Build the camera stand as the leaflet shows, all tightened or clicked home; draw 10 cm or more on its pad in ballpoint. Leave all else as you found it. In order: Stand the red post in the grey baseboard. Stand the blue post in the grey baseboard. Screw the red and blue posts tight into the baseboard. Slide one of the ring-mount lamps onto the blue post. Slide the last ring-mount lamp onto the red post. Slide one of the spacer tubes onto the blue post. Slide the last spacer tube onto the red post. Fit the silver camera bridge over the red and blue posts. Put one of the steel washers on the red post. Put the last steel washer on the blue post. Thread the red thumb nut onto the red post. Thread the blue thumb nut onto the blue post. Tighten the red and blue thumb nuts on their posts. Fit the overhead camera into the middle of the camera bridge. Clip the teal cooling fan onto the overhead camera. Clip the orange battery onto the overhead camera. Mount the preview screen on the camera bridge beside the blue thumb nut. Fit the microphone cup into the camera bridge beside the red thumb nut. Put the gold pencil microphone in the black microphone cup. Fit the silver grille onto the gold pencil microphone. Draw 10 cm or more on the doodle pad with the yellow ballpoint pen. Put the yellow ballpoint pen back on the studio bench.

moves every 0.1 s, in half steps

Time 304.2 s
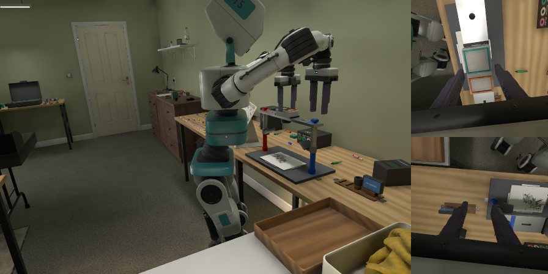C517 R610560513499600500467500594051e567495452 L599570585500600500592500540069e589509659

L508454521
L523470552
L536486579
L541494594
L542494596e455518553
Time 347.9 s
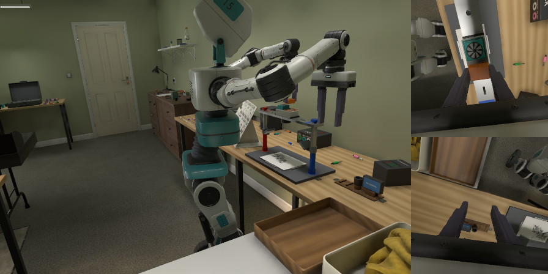C517 R600560468499600500448500585051e543518426 L601560579500600500593500536042e568504645

L502530482500492500500
L500518496
L500506500
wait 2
L500500502
L500502502
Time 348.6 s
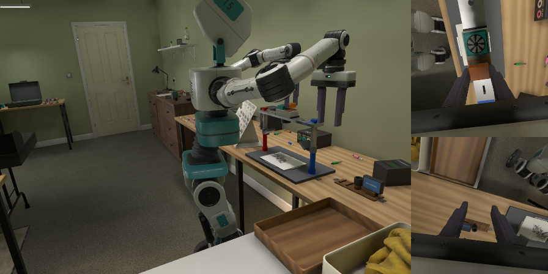C517 R600560468500600500448500585051e543517426 L602564577500600500592500540042e569506644

L502506504
L502508504
L502510502
L500510502
L500508500
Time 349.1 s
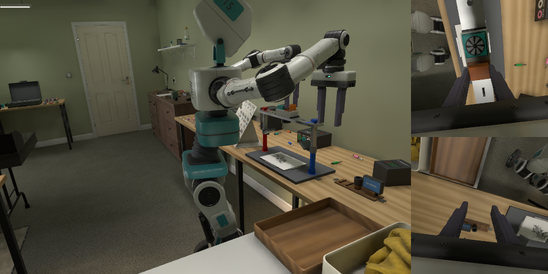C517 R600560468499600500448500585051e543517426 L602566577500600500592500540042e569507645

L500508500
L500510500
L500510500
L500510500
L500512500
L500500500
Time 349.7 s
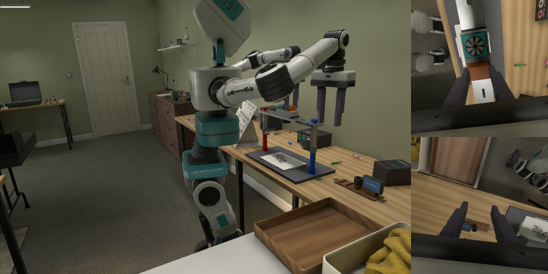C517 R600560468500600500448500585051e543517426 L602568577500600500592500540042e570508645

hold
hold
hold
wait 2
L500506500
L498512500
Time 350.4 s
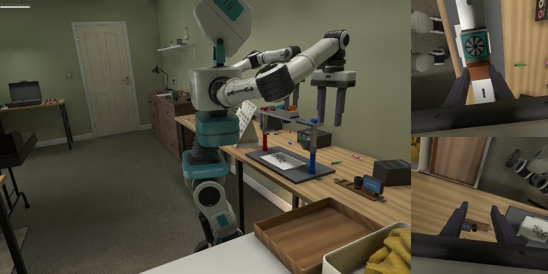C517 R600560468500600500448500585051e543517426 L602568577500600500592500540042e570508645

L498518500
L500524500
hold
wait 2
L500516500
L500508500
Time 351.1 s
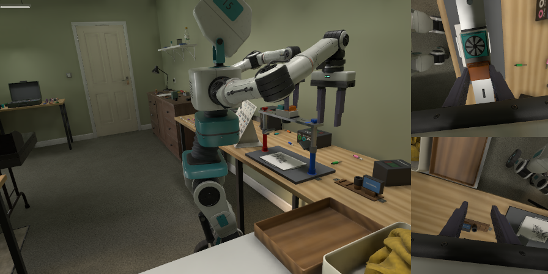C517 R600560468500600500448500585051e543518426 L602568577500600500592500540042e570508645

L500502500
L500496500
L500494500
hold
hold
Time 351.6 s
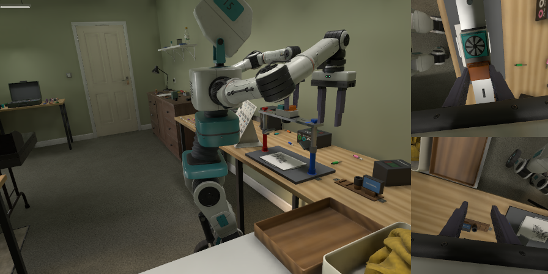C517 R600560468499600500448500585051e543518426 L602568577500600500592500539042e570508645

hold
L500500500500500500521
L500502500
L498502500
hold
hold
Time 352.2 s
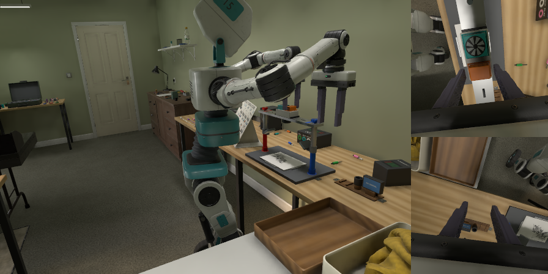C517 R600560468500600500448500585051e543517426 L602568577500600499592500539063e570508645

hold
hold
hold
R510510503500494500492 L500480502
R521522507500486500500 L499462506
R533534512500476500500 L493464527
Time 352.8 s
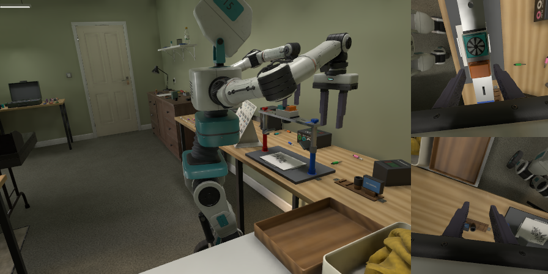C517 R603563469499600500441500581043e544517427 L601563578500600500592500539063e569506645

R543542515500470500500 L485476555
R546548518500466500500 L476488582
R548550518500466498500 L470496597
R548550518500466498500 L470500601502500500500
R548548516500466498500 L470500601e440510578
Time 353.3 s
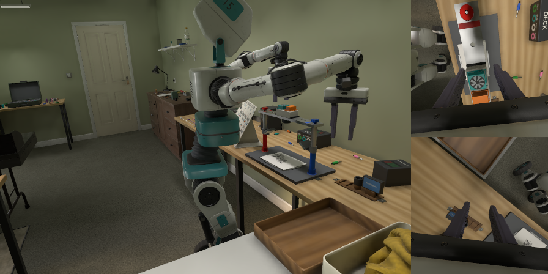C517 R615575473499600500421499561043e553517431 L595561600501600500592500539063e558508664

R550550516500466498500 L470500601
R550550518500466498500 L470500601
R548550518500464500500 L470500601
R548550516500464500500e541504531 L470500601
R550550516500466498500e537504531 L470500601
